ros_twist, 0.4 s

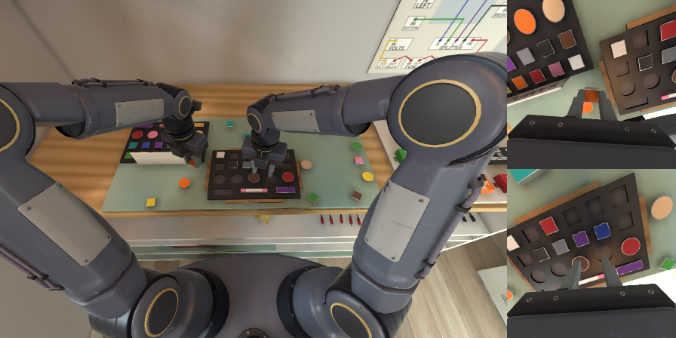R 402 -33 58, 0 1 -100, -27 -96 -1, 38. L 431 177 69, 0 1 -100, -41 -91 0, 25. Base. Head -1 56. Camera 43 0 611, 55 -1 -83, -1 -100 0

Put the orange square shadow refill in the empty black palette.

right_twist: {linear: {x: -0.101, y: -0.211, z: -0.004}, angular: {x: -0.01, y: 0.01, z: -0.53}}
right_gripper: {position: 0.038}
left_twist: {linear: {x: 0.047, y: -0.236, z: 0.013}, angular: {x: 0.00, y: -0.01, z: 0.44}}
left_gripper: {position: 0.018}
cmd_vel: {linear: {x: 0.000, y: 0.000}, angular: {z: 0.000}}
head: {pan: 0.00, tilt: 0.00}
